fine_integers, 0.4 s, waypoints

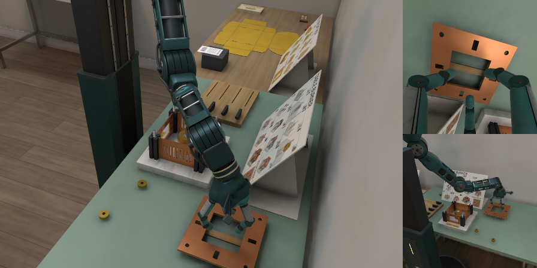R 432 -405 83, 0 1 -100, -96 29 1, 64, tips 0 -40 153, 34 20 153, -35 20 153. Base. Camera 517 -936 768, -23 75 -62, 94 33 5
43152,-40519,8327,-18739,25167,163,6383,0,-4015,15275,3442,1987,15258,-3530,2038,15270,0,0,0

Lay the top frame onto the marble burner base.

43260,-40511,5759,-18744,25172,74,6353,0,-4044,15284,3456,1987,15254,-3515,2079,15263,13,0,-1
